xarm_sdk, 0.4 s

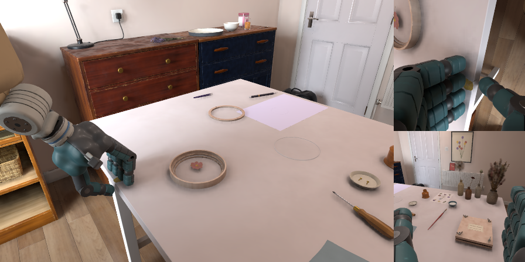R 688 -200 296, 50 86 -7, 87 -50 3, 156, tips 0 -96 181, 43 93 184, 14 93 184, -14 93 184, -43 93 184. L 54 392 17, 34 42 -84, -51 -67 -54, 22, tips 0 47 181, 43 -1 176, 14 -1 176, -14 -1 176, -43 -1 176. Camera 350 -106 422, -15 87 -47, 99 16 -4
right.set_servo_cartesian([688.1, -200.4, 295.5, 160.3, -85.7, 79.6])
right.set_gripper_position(850)
right.move_thumb(0.0, -95.8, 180.6)
right.move_index(42.7, 92.9, 183.7)
right.move_middle(14.2, 92.9, 183.7)
right.move_ring(-14.2, 92.9, 183.7)
right.move_little(-42.7, 92.9, 183.7)
left.set_servo_cartesian([53.7, 392.5, 16.8, -147.4, -0.5, -37.8])
left.set_gripper_position(119)
left.move_thumb(0.0, 46.9, 180.9)
left.move_index(42.7, -0.9, 176.1)
left.move_middle(14.2, -0.9, 176.1)
left.move_ring(-14.2, -0.9, 176.1)
left.move_little(-42.7, -0.9, 176.1)

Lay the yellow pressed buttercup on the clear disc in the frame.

right.set_servo_cartesian([687.7, -200.7, 295.8, 159.2, -85.7, 80.7])
left.set_servo_cartesian([48.4, 396.5, 14.9, -146.4, -0.5, -37.9])
left.set_gripper_position(109)
left.move_thumb(0.0, 47.1, 180.7)
left.move_index(42.7, 2.2, 174.8)
left.move_middle(14.2, 2.2, 174.8)
left.move_ring(-14.2, 2.2, 174.8)
left.move_little(-42.7, 2.1, 174.8)
